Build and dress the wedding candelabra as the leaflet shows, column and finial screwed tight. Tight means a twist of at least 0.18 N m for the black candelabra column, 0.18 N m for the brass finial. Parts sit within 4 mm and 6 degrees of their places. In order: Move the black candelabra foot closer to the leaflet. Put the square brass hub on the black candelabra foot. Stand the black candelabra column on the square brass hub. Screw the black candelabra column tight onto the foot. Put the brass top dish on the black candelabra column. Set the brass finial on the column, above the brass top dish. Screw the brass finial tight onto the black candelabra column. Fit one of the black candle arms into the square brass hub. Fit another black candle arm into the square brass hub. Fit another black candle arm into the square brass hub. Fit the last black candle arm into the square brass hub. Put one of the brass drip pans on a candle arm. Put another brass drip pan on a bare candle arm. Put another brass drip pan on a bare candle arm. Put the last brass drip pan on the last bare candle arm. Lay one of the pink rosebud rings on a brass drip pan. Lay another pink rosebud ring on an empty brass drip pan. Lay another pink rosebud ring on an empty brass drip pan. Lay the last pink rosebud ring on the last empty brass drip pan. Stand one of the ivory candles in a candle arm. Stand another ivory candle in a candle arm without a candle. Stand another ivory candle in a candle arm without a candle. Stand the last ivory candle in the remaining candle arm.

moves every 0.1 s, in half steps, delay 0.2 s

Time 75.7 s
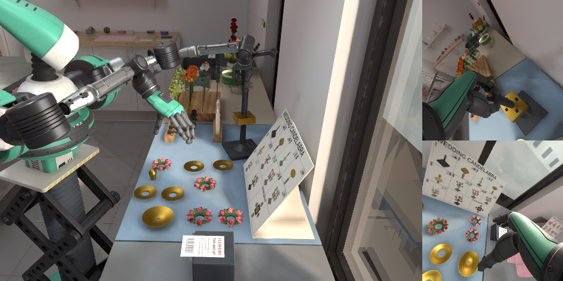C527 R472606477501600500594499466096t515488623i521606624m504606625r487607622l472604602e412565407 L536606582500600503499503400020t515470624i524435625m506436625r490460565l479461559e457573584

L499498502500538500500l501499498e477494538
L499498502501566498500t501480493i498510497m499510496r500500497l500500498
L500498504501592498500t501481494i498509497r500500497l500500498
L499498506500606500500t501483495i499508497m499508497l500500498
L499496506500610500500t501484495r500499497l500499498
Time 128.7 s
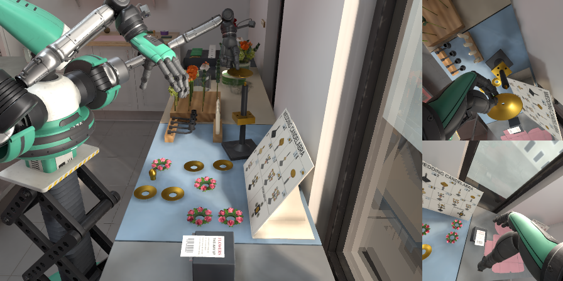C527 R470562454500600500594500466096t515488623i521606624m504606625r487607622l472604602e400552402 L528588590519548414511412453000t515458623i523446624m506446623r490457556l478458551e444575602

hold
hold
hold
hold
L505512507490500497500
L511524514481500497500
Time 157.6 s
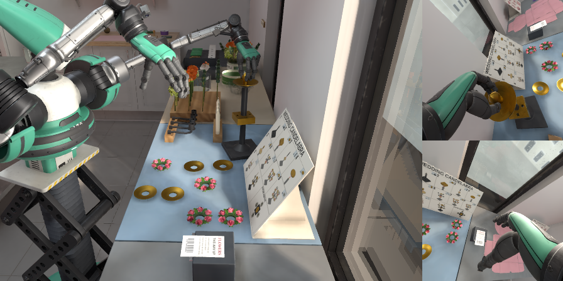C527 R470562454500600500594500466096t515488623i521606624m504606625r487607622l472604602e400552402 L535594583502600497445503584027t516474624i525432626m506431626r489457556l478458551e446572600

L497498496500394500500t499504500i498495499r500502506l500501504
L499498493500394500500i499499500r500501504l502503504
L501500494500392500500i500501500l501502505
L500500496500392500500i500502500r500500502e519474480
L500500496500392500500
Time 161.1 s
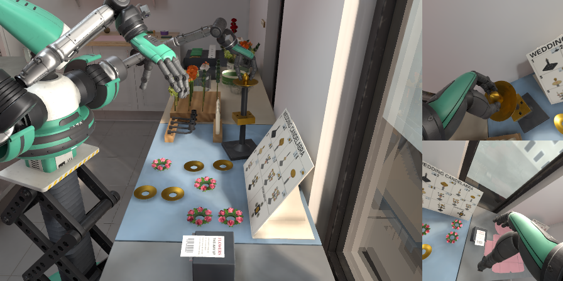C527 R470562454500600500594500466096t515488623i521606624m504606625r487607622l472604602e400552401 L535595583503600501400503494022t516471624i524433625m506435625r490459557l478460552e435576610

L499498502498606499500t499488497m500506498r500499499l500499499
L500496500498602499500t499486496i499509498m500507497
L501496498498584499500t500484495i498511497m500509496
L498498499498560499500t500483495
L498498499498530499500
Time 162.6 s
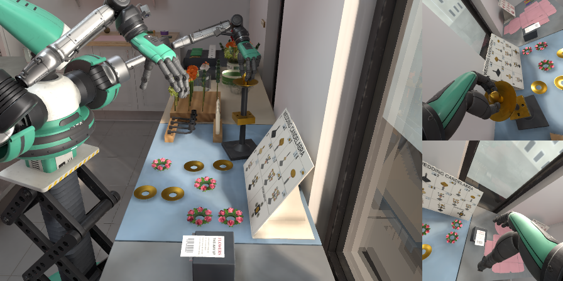C527 R470562454500600500594500466096t515488623i521606624m504606625r487607622l472604602e400552402 L536595583502600497452503588025t515472624i524433625m507433625r490457556l478458551e448571597

L494500499500396500500t501505500i500495500m500495500r500501502l500501501
L496500498500394500500t500506500i500495500m500495499r500503503
L499498497500392500500m500496499r500502506l501502505
L500500496500392500500i499500500m500499500r500501504l501501504e503486495
L501500494500392500500i500501500r500500503l501501506
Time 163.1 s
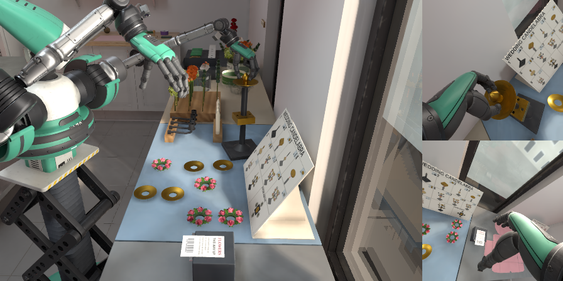C527 R470562454500600500594500466096t515488623i521606624m504606625r487607622l472604602e400552401 L535595583503600499404503529035t515477624i524426626m507428625r490459557l478459551e435576610

L500498496500394500500r500499504
L502500496502394501500i500501500l500501504e546454447
L502502496502392501500l500500502
L502500496501392503500r500500502l500500501
L502502496501396503500e562464406
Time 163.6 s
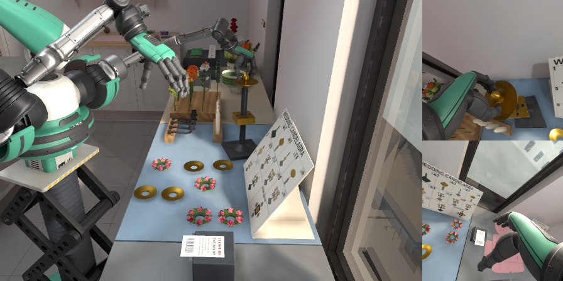C527 R470562454500600500594500466096t515488623i521606624m504606625r487607622l472604602e400552402 L535595582503600501420503440038t515479624i524426626m507426625r490459564l479461558e440570605

L502502496501416503500r500501501
L500500496501440503500
L499500497499468502500
hold
hold
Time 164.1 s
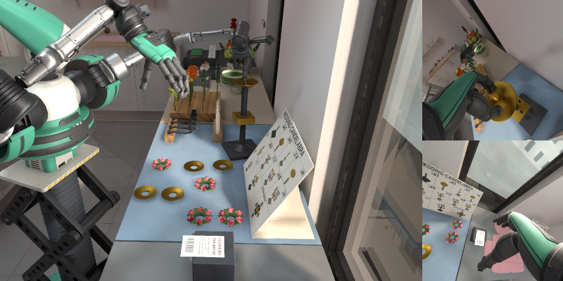C527 R470562454500600500594500466096t515488623i521606624m504606625r487607622l472604602e400552402 L535595582501600504488504401038t515479624i524427625m507427625r490460566l478461559e453563585

hold
L500500500500502500500t500498501i500503500m500503500
L500500500500504500500t500496501i500505500m500505500
L500498500500504500500t500496500i500505500m500505500
L500498500500504500500t500494500i500505500m500505500
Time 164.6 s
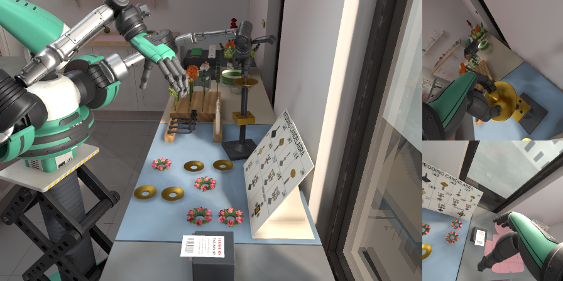C527 R470562454500600500594500466096t515488623i521606624m504606625r487607622l472604602e400552402 L535595582501600503492503400036t515479624i524428626m507428625r490460566l478461559e454563583

L499498502500504500500t500498500i500501500m500501500
L498500499500504500500t501491498i500504499m500504499r500500499l500500499
L498500499500504500500t502481494i499509497m499508496r500500497l501500497
L500500500500506500500t503473490i498514496m499513495
L500498500500522500500t502475491i498514496m499512495r500500497
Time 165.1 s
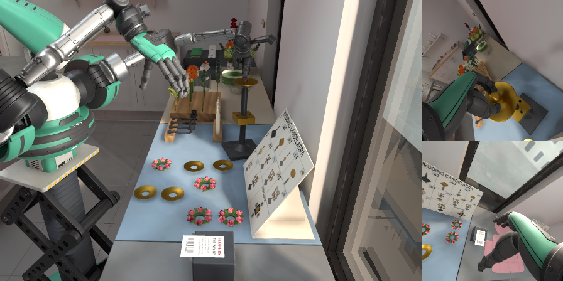C527 R470562454500600500594500466096t515488623i521606624m504606625r487607622l472604602e400552402 L535595582501600503489503401026t515473625i524432626m507432625r490460566l478461559e453563584

L499496502501540498500t502473490i498516495m500514495r500500497l501500498
L498498504501568498500l500500498e458510567
L497498505500590500500t502475490m500512495r500500497l500500498
L497498505500602500500t502476491i498513496m500510496r500500497l500500498
L500496504500604500500t502480493i498511497m499509497l500499498
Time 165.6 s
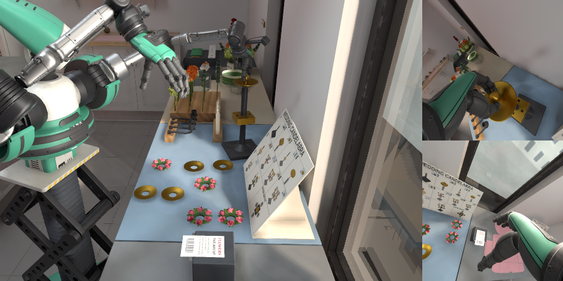C527 R470562454500600500594500466096t515488623i521606624m504606625r487607622l472604602e400552401 L535595582502600504461504408022t515471624i524434625m506435625r491460561l479461555e448564593

L500496504500606500500t501482494i498510497m500508497r500499498l500499498
L500496504498606499500t501483495i499509498m500507498l500499498
L500496504498604499500t500484496r499499498e471526528
L500496504498604499500i499509498m500506498r499499499l500499499
L501496503498606499500t500486496r499499499l500499499
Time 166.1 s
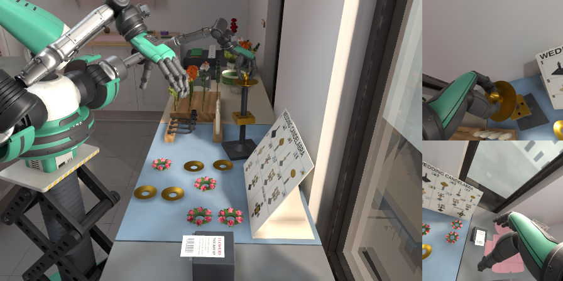C527 R470562454500600500594500466096t515488623i521606624m504606625r487607622l472604602e400552402 L535595582503600501403503476022t516471624i524434625m506435625r491459558l479460552e436574609

L501498503498606499500t500488497i499508498m500506498r500498499
L501498503498606499500t499489497i499507498m500505498e542476460
L500498500498602499500t499490497
L500498500496584498500t499491497m500505498
L500498500498560499500
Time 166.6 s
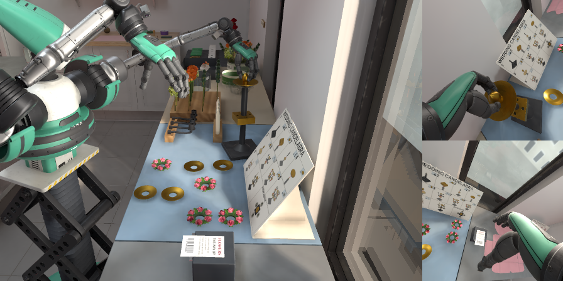C527 R470562454500600500594500466096t515488623i521606624m504606625r487607622l472604602e400552402 L536595583502600498429503570023t516471624i524433626m507434625r490457556l478458551e442572603

L498498499500532500500t500488497i498508498m499506498
Lt500484495i498510497m499508497
Lt500481494i498511497
Lm500509497
Lt501486496i499508498m500507498
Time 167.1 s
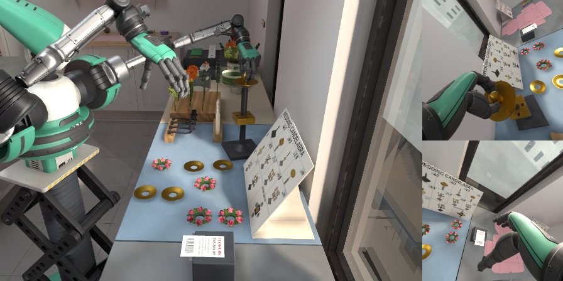C527 R470562454500600500594500466096t515488623i521606624m504606625r487607622l472604602e400552402 L536595583502600497458503591023t515471624i524433625m506434625r490457556l478458551e450570594

L500496500500498500500t500495499i500503499m500502499
L500496500500494500500t500501500i500499500m500499500
L497496501500478500500t500501500i500499500
L497498501500458500500t500502500i500498500m500498500
L495498502500430500500t500502500i500497500m500497500
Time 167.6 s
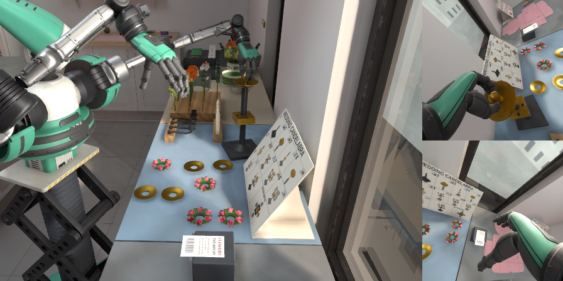C527 R470562454500600500594500466096t515488623i521606624m504606625r487607622l472604602e400552402 L536595583502600497456503590024t515472624i524432625m506433625r490457556l478458551e450570594

L495498502500408500500t500506500i500495500m500494500r500501501l500501501e433520568
L496498500500398500500r500503503l501502503
L495500496500394500500i499497500m500497500r500502506l501502505
L498500495501394498500i500499500r500500505
L500500496501392498500r500500504
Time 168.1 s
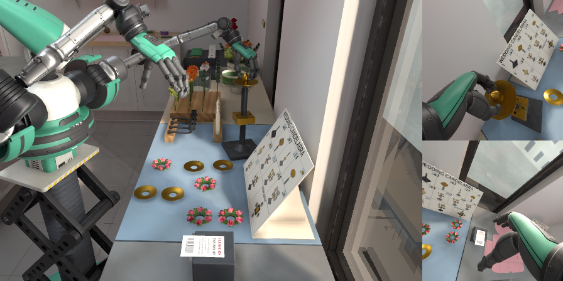C527 R470562454500600500594500466096t515488623i521606624m504606625r487607622l472604602e400552402 L535595583503600499408503538036t515478624i524427626m506427625r490459558l479460553e435576610

L502500496500392500500i500501500l500500502e520472478
L502500496500394500500r500500502
L502498496500394500500r500500502l500500502
L500500496499392502500r500500502l500500502e554448431
L503502495501392503500r500500502
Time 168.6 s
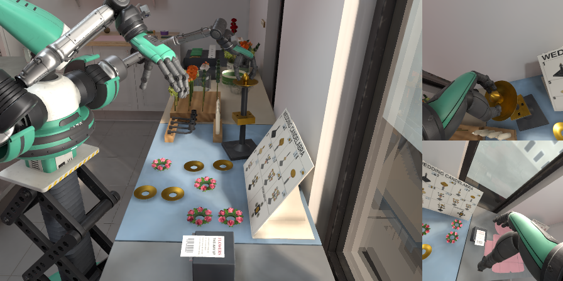C527 R470562454500600500594500466096t515488623i521606624m504606625r487607622l472604602e400552402 L535595583504600501410504456038t515479624i524427626m506427625r490460563l479461557e437572607

L502500496501396503500l500500502
L500502496501416503500
L500502496501442503500
L499502497499470502500
L498500499499488502500
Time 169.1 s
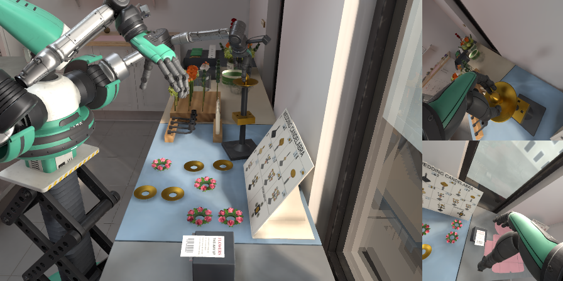C527 R470562454500600500594500466096t515488623i521606624m504606625r487607622l472604602e400552402 L535595582502600504483504402037t515479624i523427626m506427625r490459566l478461560e453562585

hold
hold
L500498500500502500500t500498500i500503500m500503500
L500498500500504500500t500496500i500505500m500505500
L500500500500504500500i500506500m500505500
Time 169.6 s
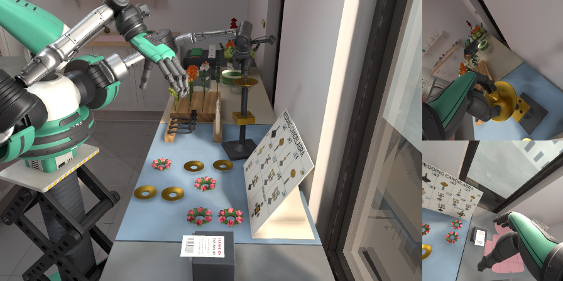C527 R470562454500600500594500466096t515488623i521606624m504606625r487607622l472604602e400552402 L535595582501600503492503400037t515479624i523427626m506427625r490459566l478461560e454562583

L500500500500504500500t500496500i500506500m500505500
L500500500500504500500t500497501i500502500m500505500
L498498499500504500500t500497501i500500499
L498500499500504500500t500496500m500500499
L500500500500508500500t501491498i499507499m500505498r500500499l501500499
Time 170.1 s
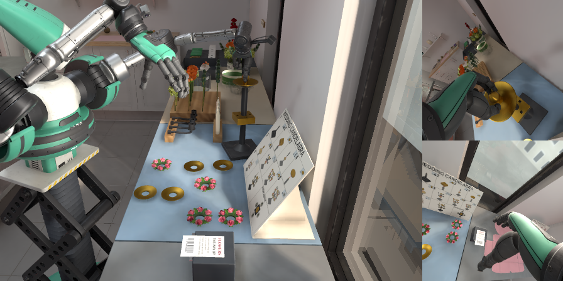C527 R470562454500600500594500466096t515488623i521606624m504606625r487607622l472604602e400552402 L535595582501600504489504401026t515474625i524432626m506433626r490459566l478461560e453563584

L500498500500524500500t502483494i499512497m500510496r500500497l501500497e484496523
L499498502500548500500t502478492i498515496m500513495
L498498504500580500500t502480493i499513497m500511496r500500497
L498496504501606498500r500500497l501500497
L498496504499618497500t501481494e435542588
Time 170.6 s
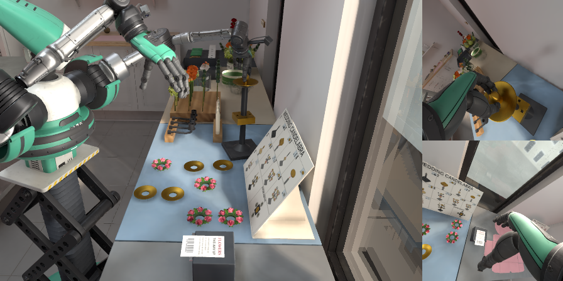C527 R470562454500600500594500466096t515488623i521606624m504606625r487607622l472604602e400552402 L535595582501600503471504404022t515472624i524434625m506435625r490459563l479461558e450563590

L498496504498620499500t501482494i498510497m500508497r500500497
L498496504500622500500t500484496i498509498m500507498r500500497l500500498
L498496504500622500500t500487497i498508498m500506498l500500498
L498496504498618499500t500488497i499508498r499499497l500500498
L499498502498614499500t499492498i499507498m500504498l500499498
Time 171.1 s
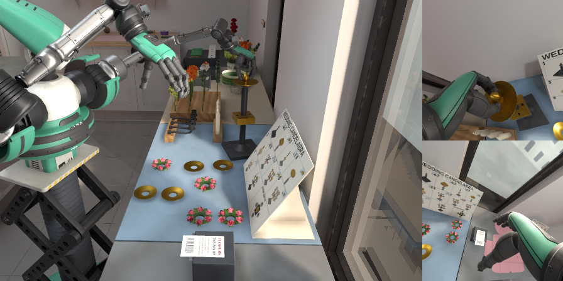C527 R470562454500600500594500466096t515488623i521606624m504606625r487607622l472604602e400552402 L535595582503600501403503475022t516472624i524435626m506436625r491460560l479461554e436573609

L499498502498612499500t499493498i499506498e533484474
L499498502497612501500t499495499m500503499r500498499
L499496502497598501500i499506499r500498500l500499500
L500498500498576499500t499491498i499509498m500506498
L498498499498548499500t500489497m500507498r500499500l500499500
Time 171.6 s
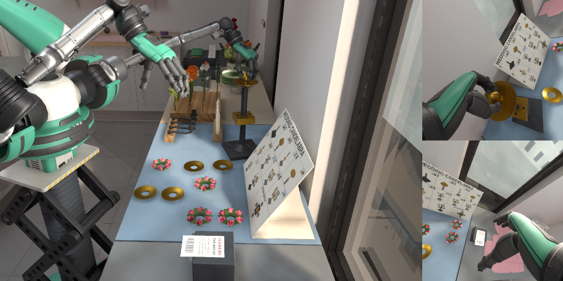C527 R470562454500600500594500466096t515488623i521606624m504606625r487607622l472604602e400552401 L536595583502600498434503575024t516472624i524433626m506434626r490458557l479460552e444572602

Lm500506498
Lt499492498i499507498m500504498r500500499l500499499
Lt499495499i499506499m500503499
Lr499500500l501500500
Lt500498499i499503499m500502499r500500501l500500501
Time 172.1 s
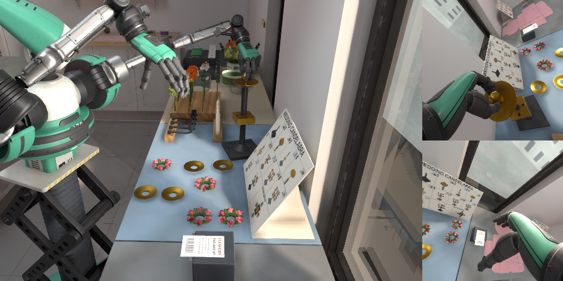C527 R470562454500600500594500466096t515488623i521606624m504606625r487607622l472604602e400552402 L536595583502600497458504591023t515472624i524434626m506435626r490457557l478458552e450571594

Lt501500500i500500499m500501500
L497498501502486501500t501501500i500499500m500499500
L496498500500468500500t500501500i500498500m500498500e464502547
L495498502500440500500t500502500i500498500m500497500r500500499
L493498501500416500500t500503500i500497500m500497500
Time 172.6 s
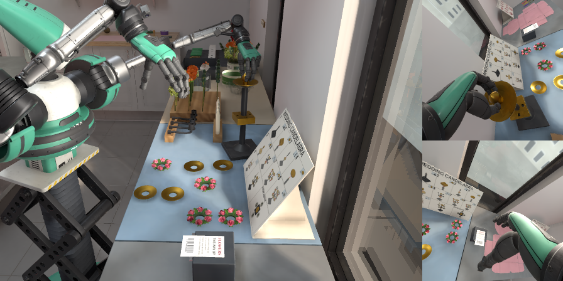C527 R470562454500600500594500466096t515488623i521606624m504606625r487607622l472604602e400552402 L536595583502600497455503589026t515474624i525433626m506434626r490457557l478458552e449571596

L496498500500400500500t500505500i500493499m500494499r500501502l500500501
L496498498500394500500i499495499m500494499r500500504l501503503
L497498496498394499500r500501504l501502503
L500498496498394499500i499500500m500499500r500503504l501503504
L500500496500394500500m500501500r500502504e512474486
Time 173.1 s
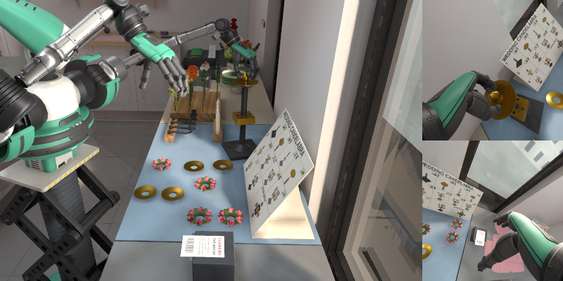C527 R470562454500600500594500466096t515488623i521606624m504606625r487607622l472604602e400552402 L535595583503600499404503527038t515479624i524426625m506426625r490458559l478460554e434576611

L502500496502392501500i500501500m500502500r500501505l501501503
L502498496502392501500
L502502496499394502500
L503502495499394502500l500500501e556450423
L502502496501394503500
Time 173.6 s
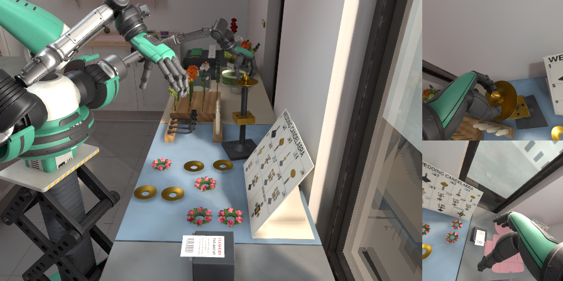C527 R470562454500600500594500466096t515488623i521606624m504606625r487607622l472604602e400552402 L535595582503600502421504439038t515479624i524426625m506426625r490460566l479462558e441568603

L502498496501408503500l500499501
L500500496501430503500
L499502497501458503500
hold
L499500502500496500500
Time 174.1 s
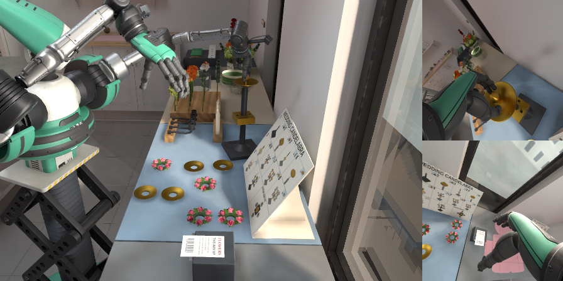C527 R470562454500600500594500466096t515488623i521606624m504606625r487607622l472604602e400552402 L535595582501600503487503401038t515479624i524426625m506427625r490460566l479461559e453562584

hold
hold
Lt500495500i500505500m500505500
L501498498500504500500i500509500
Li500504500m500505500
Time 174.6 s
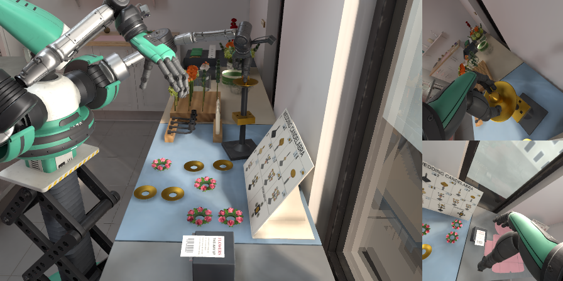C527 R470562454500600500594500466096t515488623i521606624m504606625r487607622l472604602e400552402 L535595582501600503491504400038t515479624i524426625m506427625r490460566l479461559e453562584

L498498499500504500500t500496500i500504500m500505500
L498500499500504500500t500496500i500499500
L498500499500504500500t500500499i500501500m500501500
L500498500500504500500t501491498i499505499m500505498r500500499l500500499
L500498500500504500500t502480494i498511497m499510496r500500497l500500497
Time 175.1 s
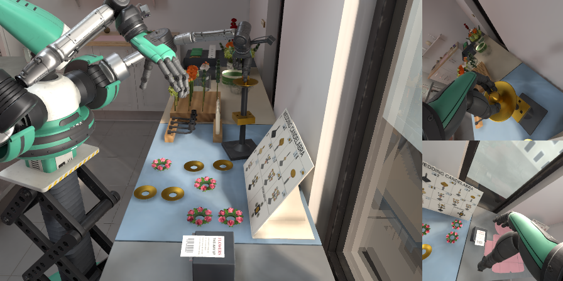C527 R470562454500600500594500466096t515488623i521606624m504606625r487607622l472604602e400552402 L535595582501600503487504401026t515473624i524431625m506433626r490460566l479461559e453562584

L500500500500516500500t502478493i498511497m499511495
L497498501500536500500i499511497r500500497
L498498504500566500500i499512497m500511496r500500497l501499498e459510565
L499498506500596500500t501481494l501499498
L499498506500614500500t501479493r500500497l501499498
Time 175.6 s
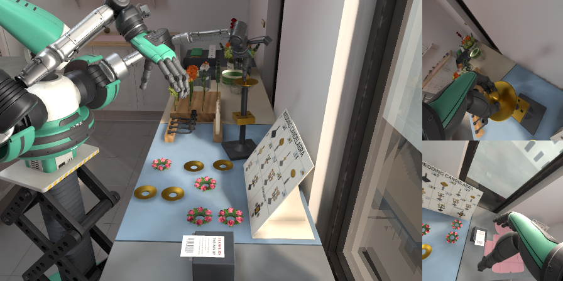C527 R470562454500600500594500466096t515488623i521606624m504606625r487607622l472604602e400552402 L535595582501600503469504405022t516471624i523433625m505434625r490460563l479461556e451563589

L499498506501620498500t501477492r500500497l500500498e439550579
L500498504499622497500l500500498
L500498504498622499500t501478493r500499497l500500498
L500498504500620500500t500480493i499511497m500509496l500499498
L501498503500616500500t500481494i499510497m500509497
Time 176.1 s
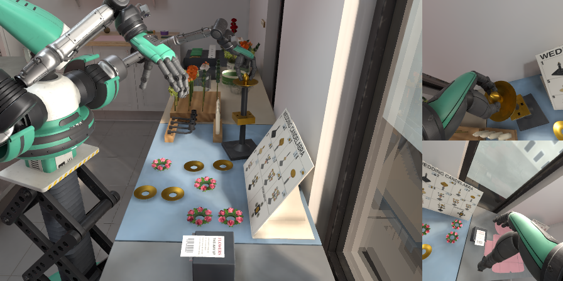C527 R470562454500600500594500466096t515488623i521606624m504606625r487607622l472604602e400552401 L535595582503600501401503488022t516471624i524433625m506435625r491460558l479460553e435574610

L501498503498614499500t499483495i499509497m500508497r499499499e518486482
L501498503498612499500t499484495m500507497l500499499
L502498501498604499500t499485496i498509498r499499499
L501498498496584498500r500498499
L499498497496560498500t499484495m500509497
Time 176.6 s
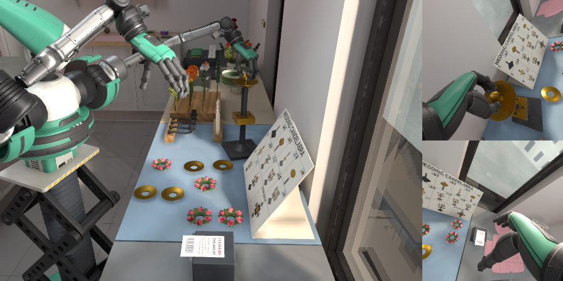C527 R470562454500600500594500466096t515488623i521606624m504606625r487607622l472604602e400552402 L536595583502600499429502570022t516471624i524433625m506434625r490458556l478458551e439573607

L498498499498532499500m500508497
hold
Lt500485495m500507497
hold
hold
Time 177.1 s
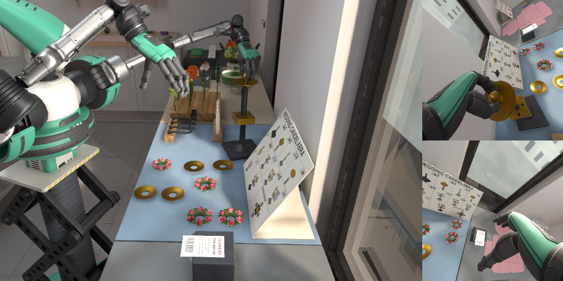C527 R470562454500600500594500466096t515488623i521606624m504606625r487607622l472604602e400552402 L536595583502600497458504591023t515471624i523433625m506434625r490457556l478458551e449570594

hold
Lt500482495i499510497m500509497
Lt501481494
hold
Lt501482494
hold
Lt500484495i499508497m500507497
L496496498t500493498i499504499m500503499
L496496498500498500500t500501500i500499500m500499500
L498496499500484500500
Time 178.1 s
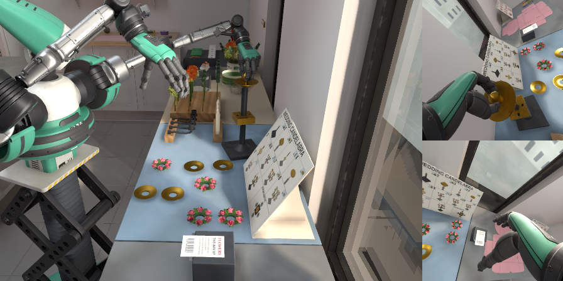C527 R470562454500600500594500466096t515488623i521606624m504606625r487607622l472604602e400552402 L536595583502600497458504591022t515471624i524434625m506434625r490457556l478458551e449570594

L496496500500466500500t501501500i500498500m500498500
L496498500500440500500t501501500i500498500m500498500
L495498502502414501500t501503500i500496500m500496500
L496498500500398500500t500505500i500495500m500494499r500502504l500502504e441522556
L496498498498394499500t500505500l500501503
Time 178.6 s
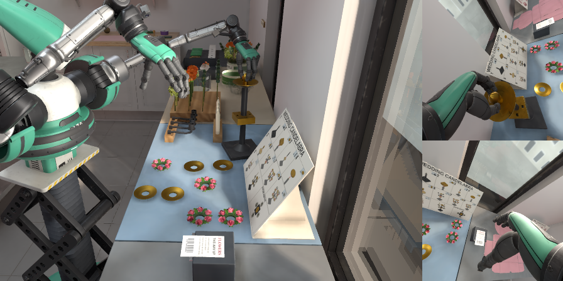C527 R470562454500600500594500466096t515488623i521606624m504606625r487607622l472604602e400552402 L535595583502600498438503578027t515474624i524431625m506431626r490457556l478458551e443572603

L497500496498394499500r500502507l501502506
L500500496500394500500m500500501r500500504l500501503
L502498496500394500500r500500504l500500503e515472483
L502500496500394500500m500501500r500500502l500500502
L502500496502394501500r500500502
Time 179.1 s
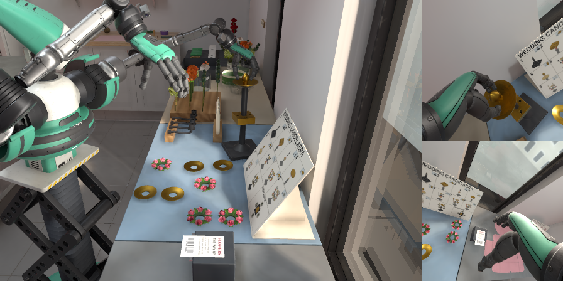C527 R470562454500600500594500466096t515488623i521606624m504606625r487607622l472604602e400552402 L534595583504600500400504498038t515479624i524426625m506425625r490459562l479460556e434576611

L502502496501394503500r500500502
L502500496501394503500l500500501e557448421
L502502496501394503500r500501501
L502500496501410503500r500501501
L501502494499434502500
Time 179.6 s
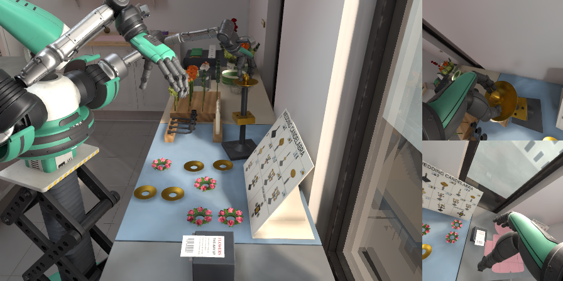C527 R470562454500600500594500466096t515488623i521606624m504606625r487607622l472604602e400552402 L535595582503600502442503419038t515479624i524426625m506426625r490459565l478460558e444565598

L500500496499462502500l501501501
L498500499502484501500
L497500501
L497500501500500500500
Li500501500
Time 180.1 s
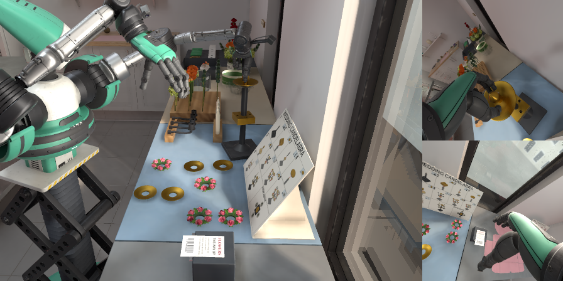C527 R470562454500600500594500466096t515488623i521606624m504606625r487607622l472604602e400552401 L535595582501600504490504401038t515479624i524426625m506426625r490460566l479461560e453561584

Lt500496500i500505500m500504500
L500500500500502500500
L500500500500504500500i500505500m500504500
L500498500500506500500t500497500i500502500m500504500
L500498500i499500500m500504501
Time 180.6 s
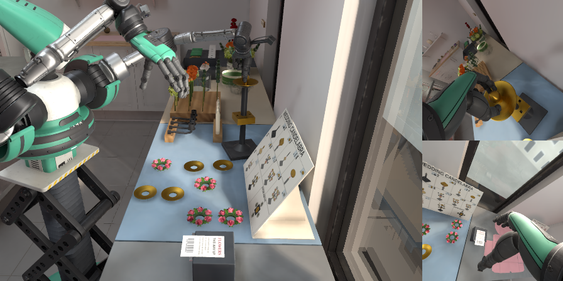C527 R470562454500600500594500466096t515488623i521606624m504606625r487607622l472604602e400552401 L535595582501600504489504401032t515477624i524430625m506429625r490460566l479461560e453561584

L500498500500504500500t500497501i500499500m500504501
L498500499500504500500m501500500
L498500499500504500500t500499500i500501500m500502499
L500500500500518500500t501491497i499507498m500507497r500500498l500500498
L500498500500538500500t501487496i499508498m499509497r500500497e475500537
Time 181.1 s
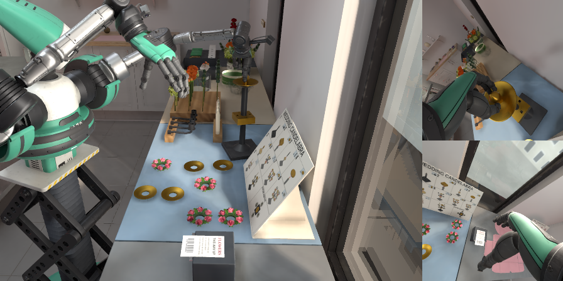C527 R470562454500600500594500466096t515488623i521606624m504606625r487607622l472604602e400552401 L535595582501600504485504401027t515473625i524430626m507432626r490460566l479461560e452562586

L499498502500570500500t501486496i499508498m500509497l501500497
L500498504500598500500t501483495i499509498m500510497r500500497l501499497
L499496506500616500500t501481494i499510498m500511496r500500497e436544589
L500496504500620500500i499509498m500510496r500500497l500500498
L500498504500620500500t501478493i499510498m499511496r500500497l500500498
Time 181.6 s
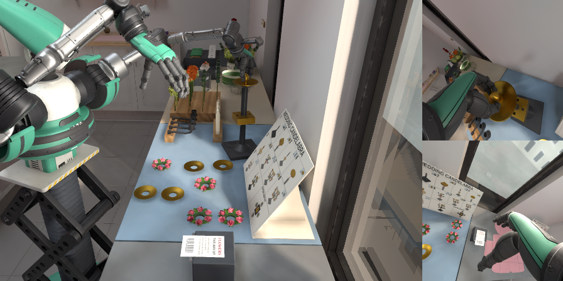C527 R470562454500600500594500466096t515488623i521606624m504606625r487607622l472604602e400552402 L535595582502600503434503425023t516472624i523433625m506435625r490460563l479461556e441567602

L500496504498620499500t501477492i499511497r500500497l500500498
L501496503498618499500
L501496503498614499500t500479493i499510497r500499498l500499498e498500499
L499496502498612499500t499482494i499509497m500509496
L500496500498612499500t499484495i499508498r499499498
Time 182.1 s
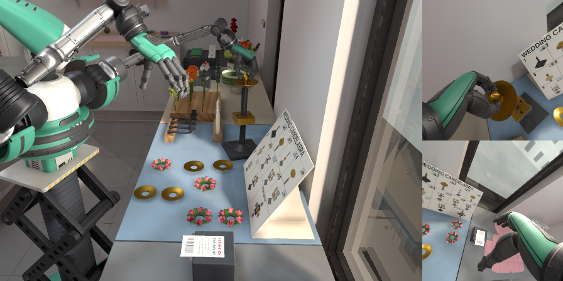C527 R470562454500600500594500466096t515488623i521606624m504606625r487607622l472604602e400552402 L535595583503600500401503511022t516471624i524433625m506436625r491460559l479460553e434575610

L500498500498604499500t499487496i498508498m501508497r499499499l500499499
L500498500498582499500
L498498499497556501500t498487496r500499499l500499499
L496498498499528502500i499508498r500499499
Lt498491498i500506499m500507498
